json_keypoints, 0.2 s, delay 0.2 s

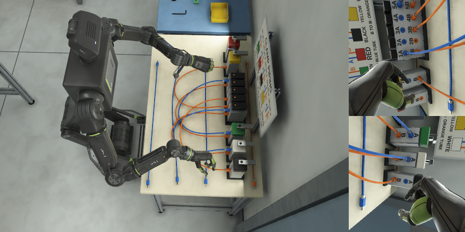R 579 -391 135, 44 -64 -63, 83 56 2, 14, tips 15 26 124, 15 67 125, 6 44 74, -10 41 66, -22 39 59. L 576 210 133, 44 64 -63, -83 56 0, 14, tips 15 -26 124, 15 -67 126, 7 -44 74, -10 -41 65, -21 -39 59. Base. Camera 449 -786 1607, -3 42 -91, 100 4 -1
{"right": {"points": [525.4, -313.5, 210.5, 564.4, -400.1, 135.1, 592.9, -381.0, 135.7], "thumb": [15.4, 26.2, 124.3], "index": [15.3, 67.4, 125.2], "middle": [6.4, 43.7, 74.2], "ring": [-10.1, 40.7, 65.6], "little": [-21.6, 38.7, 59.3]}, "left": {"points": [523.5, 133.0, 209.1, 561.5, 219.7, 133.3, 590.1, 200.4, 133.5], "thumb": [15.0, -26.2, 124.2], "index": [15.2, -67.4, 125.7], "middle": [6.7, -44.0, 74.4], "ring": [-9.8, -40.7, 65.4], "little": [-21.2, -38.9, 59.3]}, "base": [0.0, 0.0, 0.000]}

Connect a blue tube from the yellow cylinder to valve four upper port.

{"right": {"points": [544.6, -309.5, 202.6, 556.4, -404.2, 127.9, 589.0, -394.8, 128.8], "thumb": [15.5, 25.7, 124.0], "index": [15.4, 67.7, 124.9], "middle": [6.3, 43.4, 74.1], "ring": [-10.2, 40.8, 65.2], "little": [-21.3, 38.6, 59.2]}, "left": {"points": [540.6, 171.8, 201.0, 552.5, 266.7, 126.6, 585.3, 256.6, 126.9], "thumb": [15.1, -25.4, 124.2], "index": [15.6, -67.9, 125.7], "middle": [6.6, -44.2, 73.9], "ring": [-9.8, -40.8, 65.1], "little": [-20.9, -38.9, 59.3]}, "base": [-0.2, 0.0, 0.000]}
